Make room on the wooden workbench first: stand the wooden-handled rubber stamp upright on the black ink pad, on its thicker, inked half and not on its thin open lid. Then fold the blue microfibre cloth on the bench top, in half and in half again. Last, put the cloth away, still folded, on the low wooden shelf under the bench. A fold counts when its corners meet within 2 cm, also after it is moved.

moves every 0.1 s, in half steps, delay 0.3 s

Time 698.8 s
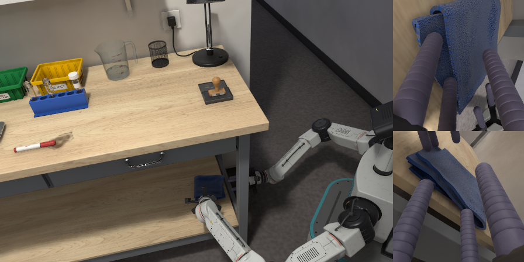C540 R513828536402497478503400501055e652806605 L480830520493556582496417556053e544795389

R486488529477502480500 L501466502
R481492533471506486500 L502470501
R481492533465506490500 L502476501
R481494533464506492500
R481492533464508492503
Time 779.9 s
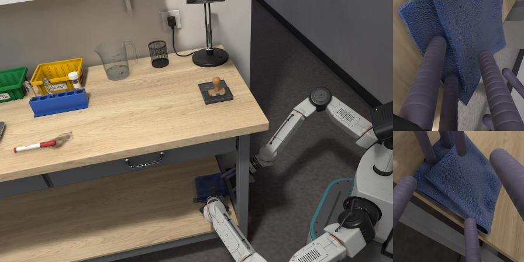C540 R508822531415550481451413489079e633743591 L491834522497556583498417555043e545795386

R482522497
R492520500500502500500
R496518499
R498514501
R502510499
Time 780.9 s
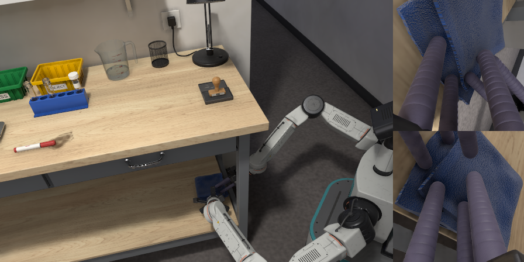C540 R498833530418555486445417491030e622745581 L491834522497555583498417555043e545795386

R511504497
R511504497
R511502497
R511502497
R511504497
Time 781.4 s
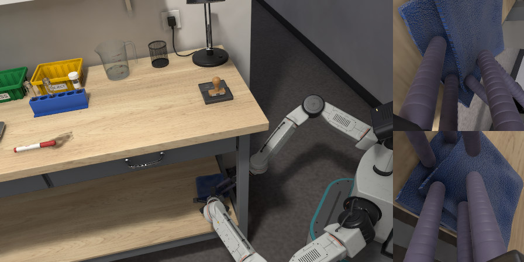C540 R499833530418555486446417491030e623746582 L491834522497555583498417555043e545795386

R512504498
R510502499
R506496498
R504492499499500498503
R506486498
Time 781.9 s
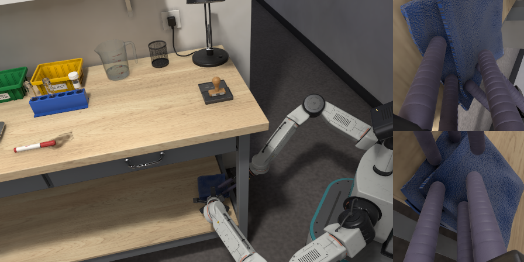C540 R501833529418555486446417491030e624745583 L491834522497555583498417555043e545795386

R506478500500498500524
R516468505499496504500
R528462508499494509535
R535462510499492509500
R536462508499492509529
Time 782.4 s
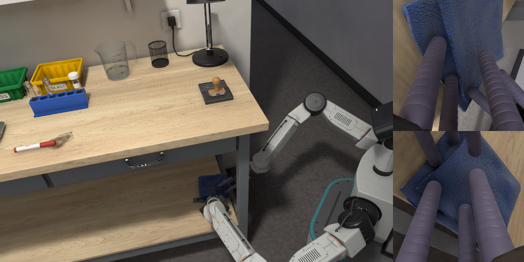C540 R502830529418555485445417491049e625742582 L491834522497555583498417555043e545795386

R531468507497494509500
R525476507498496507500
R514486504499496504500
hold
hold
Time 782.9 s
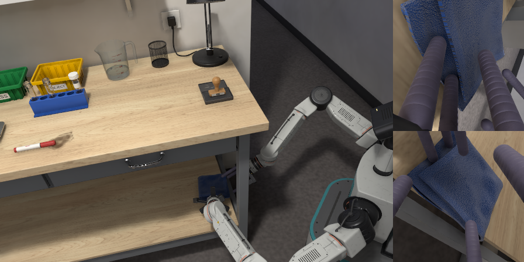C540 R511821531415548480453412489100e636743593 L491834522497555583498417555043e545795386

R500498500
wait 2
R503498495 L502498501
R507498489 L502490501
R508498485 L501484502
R508498485 L500478500498502501504
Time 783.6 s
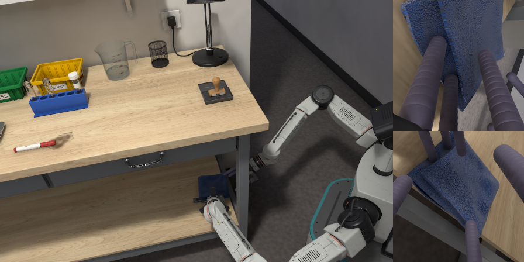C540 R513819531414547478455412488100e638743596 L491834522497555583498417555043e545795386

R505498490 L499476496496502501500
L494474494492504500511
L488474489484506501500
L483476484477508501511e482482531
L478474477471510501500e479480540
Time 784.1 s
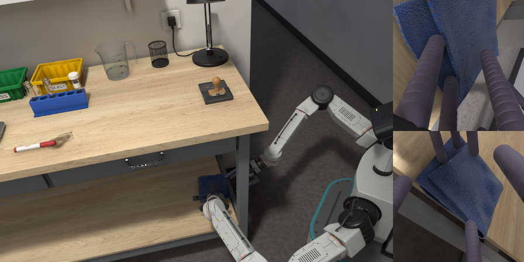C540 R514819528414547478455412488100e638743595 L491830522497557582499418557047e545793386

L478474475469512501508
L478474477471512502500
L482478481473510502503
L487482485480506502500
L493486492488504502500
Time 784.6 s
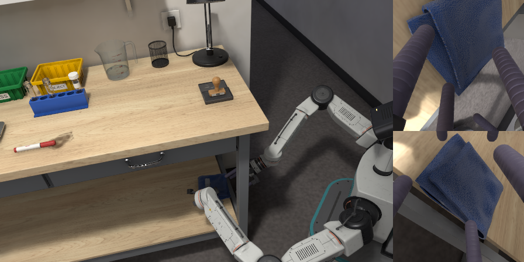C540 R514819528414547478455412488100e638743595 L486824517504573568505432573077e540787394

L496492495
hold
L500500500498500501500
hold
R502498499500500500495 L500498500500500500500
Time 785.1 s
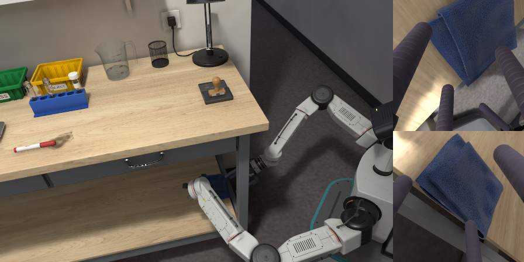C540 R514819528414547478455412488100e637743595 L483820513506583556510444582080e537782400

R502500501499500502500
R504504505498500507482
R505510511496500516500
R509514516494500523484
R512518519493500525500
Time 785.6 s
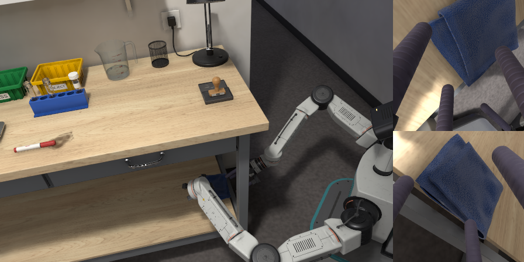C540 R514819528414546478455411488095e638744596 L482820513507583555510444582080e537782401

R512516519492500528500e534614538
R510516518492502530487e533610526 Le499496502
R506516513494502529500e527606515 Le499508504
R505520509494502529489e523600506
R502516506493504531500e517604495
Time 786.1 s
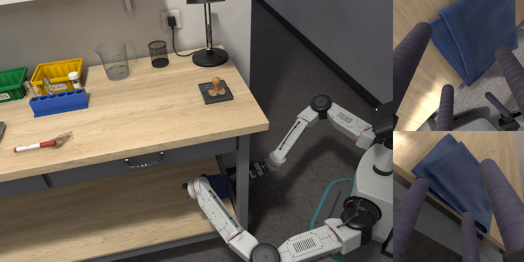C540 R516823533407528476473404493066e645768607 L482820513507583555510444582080e537782401

R500518500493504531492
R499518498493504531500
R499516498492504530497
R501512498494502523500
R502506499496502516500
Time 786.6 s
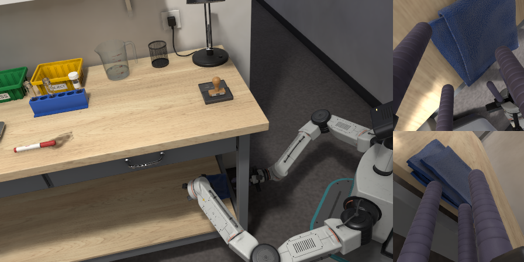C540 R517829535402501478499400499033e650795607 L482820513507583555510444582080e537783401

R502500499
hold
hold
R500494500501500498503 L493496496
R501488502501498491513 L484496490
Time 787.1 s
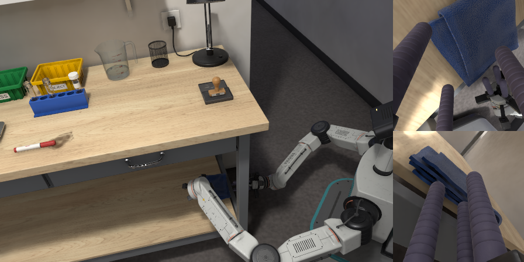C540 R517832534403483481517401503030e651809603 L482820513507583555510444582080e537783401

R501480502503498482500 L479496487
R500472500505496475512 L477498486
R502468499506496473500 L477498486
R504470501506496473500 L478498488
R498472501506496473508 L479498487
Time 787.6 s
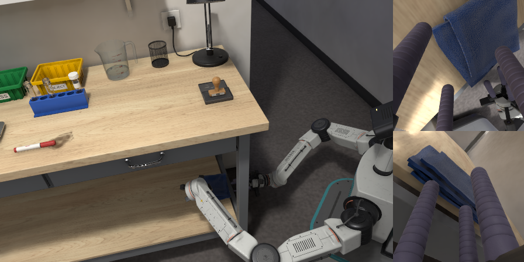C540 R517830535403490480510401502043e652804605 L479820511507583555510444582080e537782401

R485476505506500471500 L479498487
R471478507506504471504 L478496488
R459480510504506472500 L477496486
R447482512504510472505 L474496483
R443484513504512474500 L474496485
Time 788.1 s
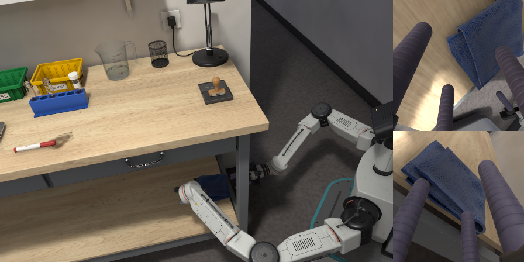C540 R516823535404516477485401497063e647778608 L473820508507583556510444582080e536782403

R447486512504510474500 L480498489
R452488513503510476503 L488498493
R455488510504510480500
R459490508504508480500
R473490506502506487500e473458439
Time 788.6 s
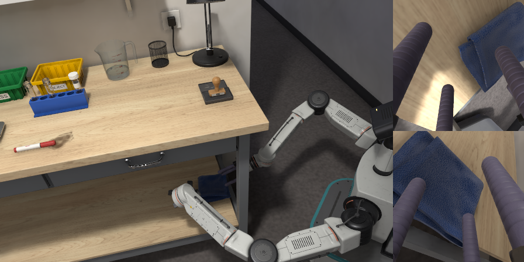C540 R502819538410540486460408495072e634748594 L466820504507583556510444582080e536781405

R490492503e491502490
R501502502499502498500e500528519
Re501534525
Re502536527
Re502538527
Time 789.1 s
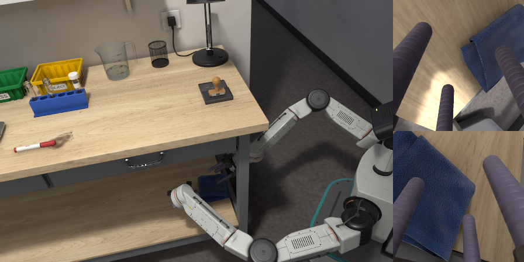C540 R493817540415552492448415495075e626735578 L465820504507583556510444582080e536781406

Re504540526
Re503542524
Re503544524
R494498500500500500503e498536513
R475504499501502496500e478518484
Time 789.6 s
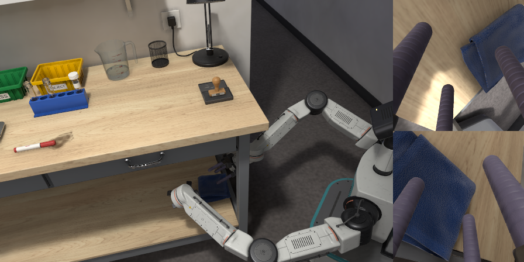C540 R493817540415553492448415495075e627744586 L465820503507583555510444582080e536781406

R460510498500502494500
R456510494501502496500
R458514494
R462516491
R464518492
